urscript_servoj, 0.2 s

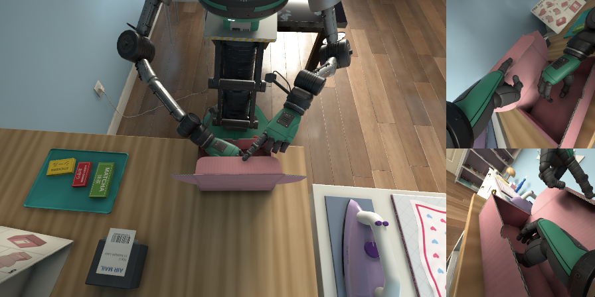R joints 50 30 -69 78 99 -24 -51, 537 35 827, 20 40 -90, 40 80 44, 28, tips 15 26 124, 21 68 125, 4 69 125, -13 70 122, -28 71 110. L joints 22 29 -21 114 34 -61 3, 533 108 948, 28 -16 -95, -82 47 -33, 0, tips 32 -83 88, 36 -150 86, 5 -40 64, -10 -37 59, -21 -38 54. Torso joints 293. Base. Camera 861 28 1551, -47 -6 -88, -10 99 -2
servoj([0.8687, 0.5175, -1.2020, 1.3692, 1.7222, -0.4122, -0.8978]) # right
rq_move(181) # right
set_thumb([0.015, 0.026, 0.124]) # right
set_index([0.021, 0.068, 0.125]) # right
set_middle([0.004, 0.069, 0.125]) # right
set_ring([-0.013, 0.070, 0.122]) # right
set_little([-0.028, 0.071, 0.110]) # right
servoj([0.3787, 0.4993, -0.3669, 1.9909, 0.5932, -1.0575, 0.0544]) # left
rq_move(255) # left
set_thumb([0.032, -0.083, 0.088]) # left
set_index([0.036, -0.150, 0.086]) # left
set_middle([0.005, -0.040, 0.064]) # left
set_ring([-0.010, -0.037, 0.059]) # left
set_little([-0.021, -0.038, 0.054]) # left
set_torso([0.293])
set_base([0.000, 0.000, 0.0000])

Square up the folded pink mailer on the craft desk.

servoj([0.8512, 0.5066, -1.1944, 1.3473, 1.7376, -0.4137, -0.9337]) # right
rq_move(138) # right
set_thumb([0.015, 0.008, 0.125]) # right
set_little([-0.027, 0.071, 0.110]) # right
servoj([0.3942, 0.5150, -0.3627, 2.0707, 0.5979, -1.1748, 0.1060]) # left
set_index([0.021, -0.143, 0.097]) # left
set_middle([0.006, -0.040, 0.064]) # left
set_ring([-0.011, -0.036, 0.059]) # left
set_base([0.000, 0.000, 0.0001])
